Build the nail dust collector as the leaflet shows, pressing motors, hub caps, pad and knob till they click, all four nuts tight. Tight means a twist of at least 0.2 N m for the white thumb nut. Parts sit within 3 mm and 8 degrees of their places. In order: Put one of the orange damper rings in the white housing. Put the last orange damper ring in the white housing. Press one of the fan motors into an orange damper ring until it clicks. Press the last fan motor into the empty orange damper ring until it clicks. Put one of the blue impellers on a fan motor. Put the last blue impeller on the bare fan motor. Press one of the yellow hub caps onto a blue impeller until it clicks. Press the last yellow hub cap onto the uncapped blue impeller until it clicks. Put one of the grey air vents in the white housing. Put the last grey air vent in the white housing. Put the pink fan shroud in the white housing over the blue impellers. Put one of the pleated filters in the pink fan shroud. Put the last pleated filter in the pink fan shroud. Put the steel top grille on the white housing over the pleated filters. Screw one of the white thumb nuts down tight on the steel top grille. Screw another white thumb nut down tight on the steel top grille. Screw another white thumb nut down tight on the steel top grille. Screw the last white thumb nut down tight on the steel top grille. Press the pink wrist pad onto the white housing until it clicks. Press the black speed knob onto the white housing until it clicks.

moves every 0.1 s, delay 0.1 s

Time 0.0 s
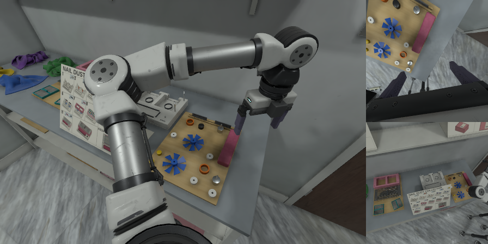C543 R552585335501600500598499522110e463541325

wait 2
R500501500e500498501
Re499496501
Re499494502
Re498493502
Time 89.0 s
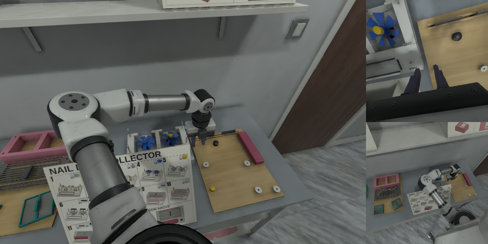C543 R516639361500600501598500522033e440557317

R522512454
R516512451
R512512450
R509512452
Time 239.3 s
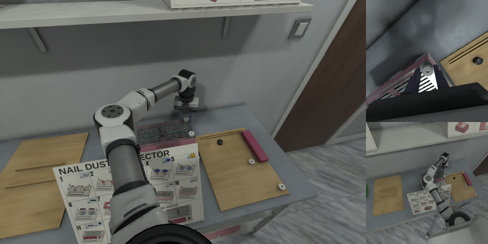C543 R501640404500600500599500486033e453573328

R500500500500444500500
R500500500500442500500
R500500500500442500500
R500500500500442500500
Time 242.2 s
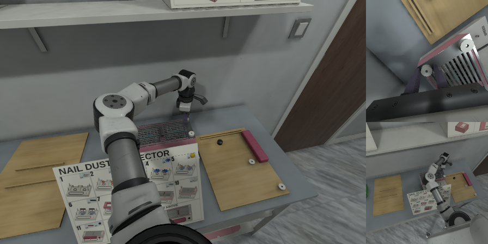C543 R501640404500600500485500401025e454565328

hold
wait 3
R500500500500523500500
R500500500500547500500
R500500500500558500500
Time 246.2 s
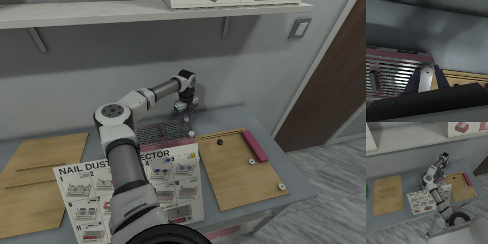C543 R501640404500600500583500556035e453572328

R509477492500493500500
R518483485500487500503
R524492481500483500500
R526500479500481500500
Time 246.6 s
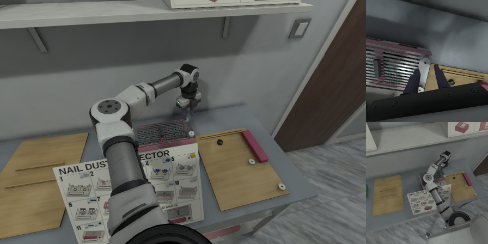C543 R506632400500600500575500566035e452567327

R527505477500481500500
R527505477499481500500
R527505478499480500500
R528505478500480500500
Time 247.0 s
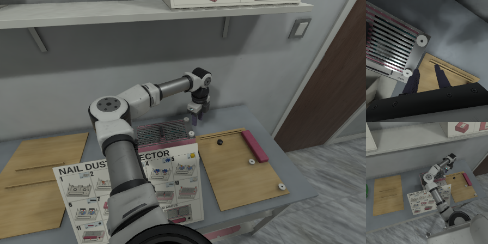C543 R517634390500600500554500584038e453566328

R528505477500480500500
R527505477500480500500
R527505478500480500500
R527505478499481500500
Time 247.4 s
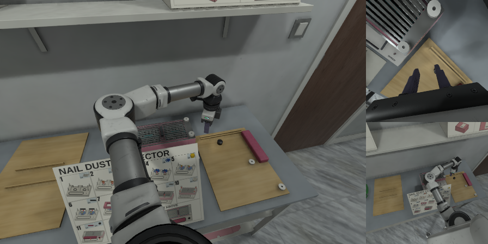C543 R529636381500600500528500596038e457565329

R527505478499481500500
R527505478500480500500
R527505478500480500500
R527505477500480500500
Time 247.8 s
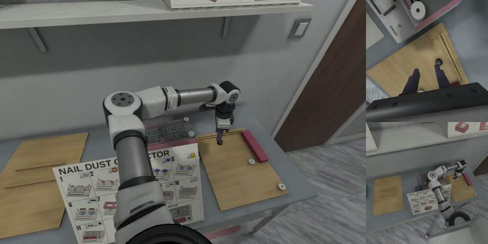C543 R540638372500600500500500600038e462565331

R527505477500480500500
R528504478500480500500
R527504478500481500500
R527505478500481500500
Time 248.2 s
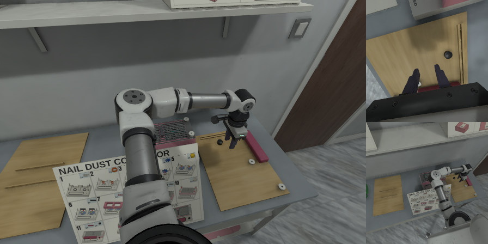C543 R552640363500600500471500596038e469565334

R527505478500480500500e518504505
R527505478500480500500
R527505478500480500500
R527505478500481500500
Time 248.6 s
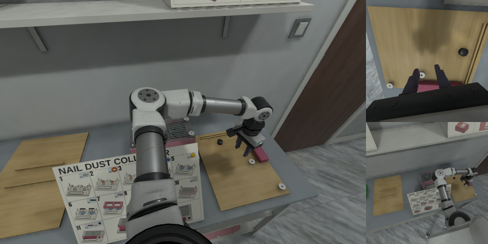C543 R562641355500600500449500586038e475565335

R528505478500481500500
R528505478500480500500
R527505478500480500500
R527505478500480500500
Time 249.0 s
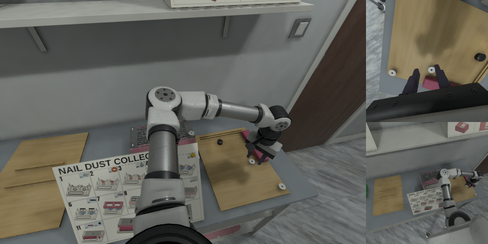C543 R575644345500600500424500565038e488566337

R527505478500480500500
R527505478500481500500
R527505478500481500500
R527504478500480500500
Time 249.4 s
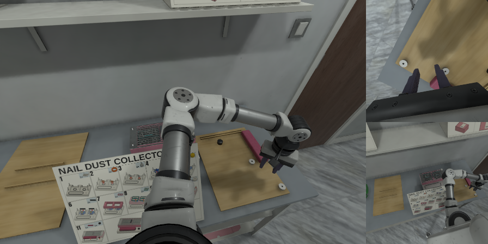C543 R586646335499600500409500541038e500567337

R526504478500481500500
R524505480500482500500
R519505485500486500500
R513504490500491499500
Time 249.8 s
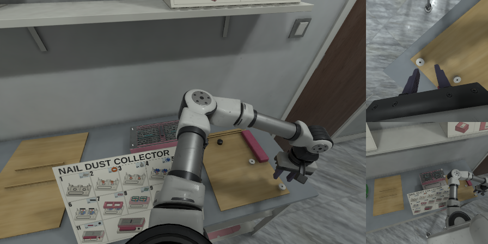C543 R597648327499600500401499515038e510568336

R506502495501495499500
hold
R500500500500500500500
hold
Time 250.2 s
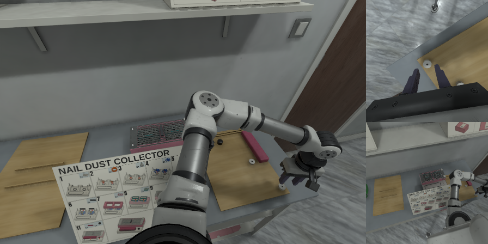C543 R599648325500600500400500509038e512569336

hold
hold
Re502492499
Re505480497
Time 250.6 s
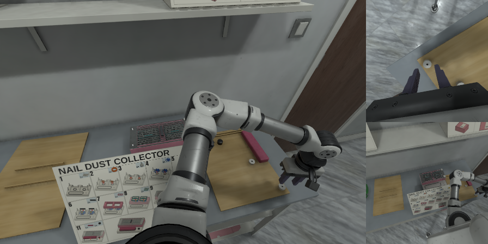C543 R599649325500600500400500509038e512568336

Re508472495
Re506476495
hold
R499500501
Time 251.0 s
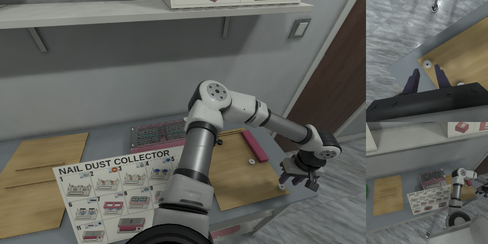C543 R599649325500600500400500510038e515559334

hold
hold
hold
R500508501
R500517501
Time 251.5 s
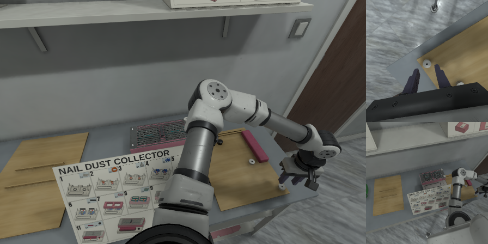C543 R599649325500600500400500510038e514560334

R500523501
R500523502
R500520501
R500517500
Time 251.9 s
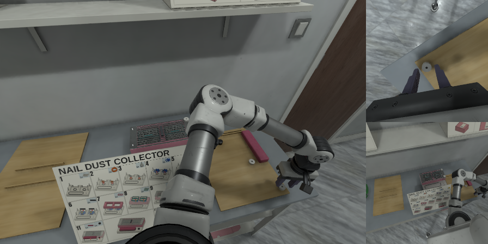C543 R599658326500600500400500510038e516565335

R500510500
hold
hold
R500500500500500500477
hold
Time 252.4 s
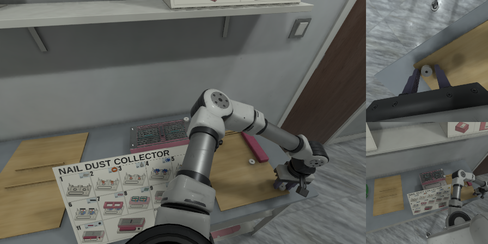C543 R599661326500600500400500510038e517567335

hold
hold
hold
hold
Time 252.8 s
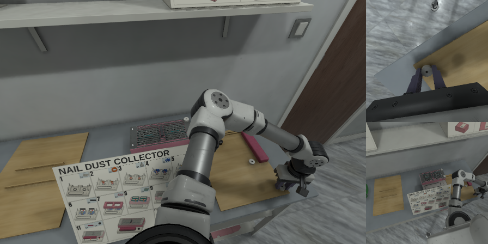C543 R599661326500600500400500510025e517567335

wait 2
R500490500
R499478501500499500500
R494466504500497500500
R487462508500494500500
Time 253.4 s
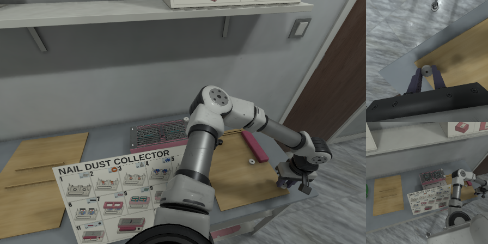C543 R598653326500600500400500508025e514562335

R476470516500488500500
R466483522500483501500
R460492526499481501500
R459493526499481500500
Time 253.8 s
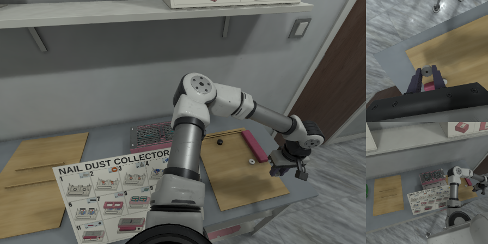C543 R586644335500600500401500486025e501555335

R460493526500480500500e463485497
R460493526500480501500
R460493526500481501500
R460493526500481500500
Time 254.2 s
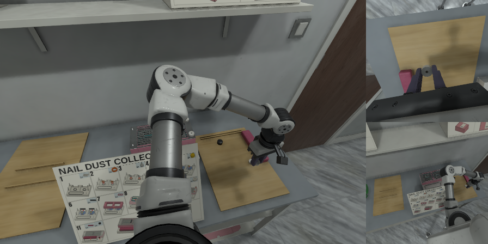C543 R569641345500600500409500459025e485549334

R460493526500480500500
R460493526500480501500e464500493
R460493526500481501500e464508494
R460494526500481500500e466505492
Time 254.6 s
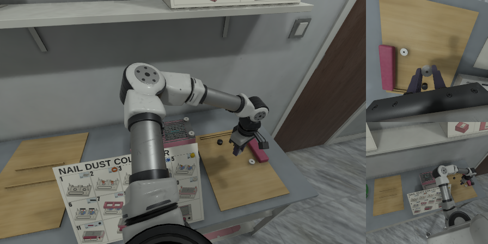C543 R552638356500600500424500435025e471549331

R459493526500480500500
R459493525500480500500
R458493523500481501500
R458493521500481501500
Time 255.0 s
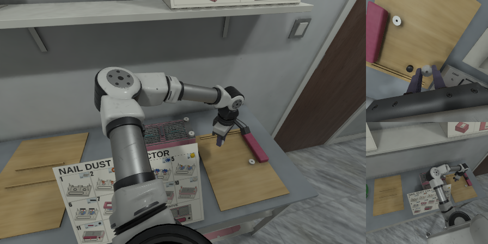C543 R534636366500600500445500416025e459547326

R457493519500481500500e472503487
R456493517500481500500e469509486
R454495514500480500500e471506485
R454496513500480501500e476499484
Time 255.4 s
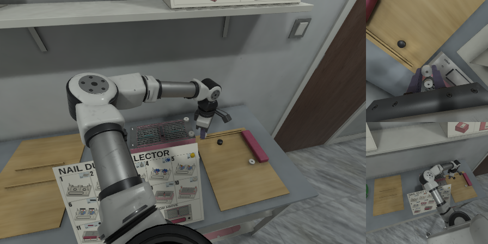C543 R516633373500600500471500404025e447549320

R454498512500481501500
R454498511500481501500
R453498511500481500500
R453498511500480500500
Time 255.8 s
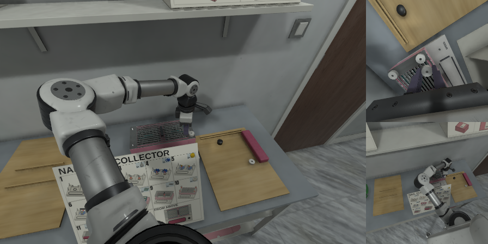C543 R496632378500600500498500400025e439548313

R453499511500480500500
R453499510500481501500
R453499510501481501500
R454498511501481500500
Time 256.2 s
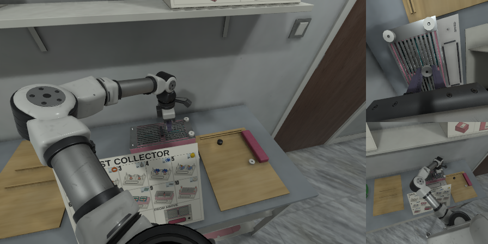C543 R476631382500600500527500404025e433547307

R454498511500480500500
R453499511500480500500
R453499511500481500500
R453498511500481501500
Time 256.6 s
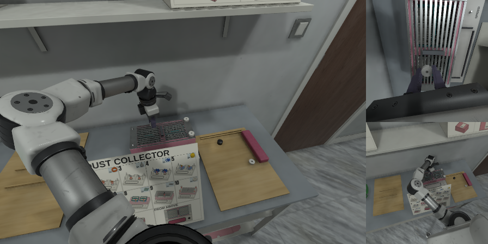C543 R457631387500600500553500415025e429548304

R455499510500481501500
R459501509500483500500
R470506507500487500500
R482511505500492501500
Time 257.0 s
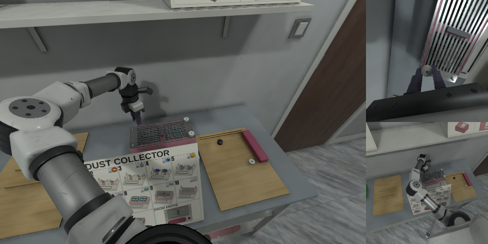C543 R440631390500600500571499430025e428551304

R493510502
R497504501501499500500
hold
hold
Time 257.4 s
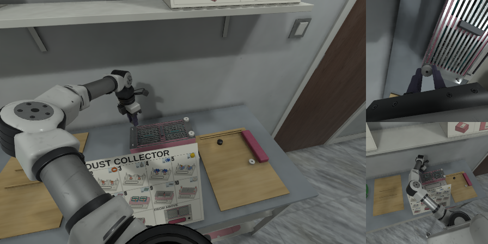C543 R438634391500600500574500432025e428553304

hold
hold
R500500500
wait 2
R496505496
R493510492
R493510492
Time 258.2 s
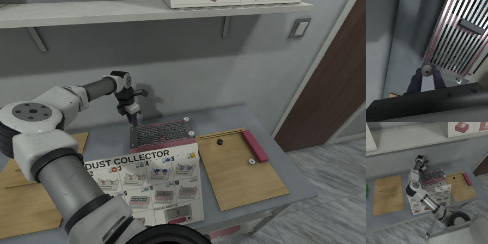C543 R436636389500600500574500432025e426553302

R497508495
R499506498
R500506499
hold
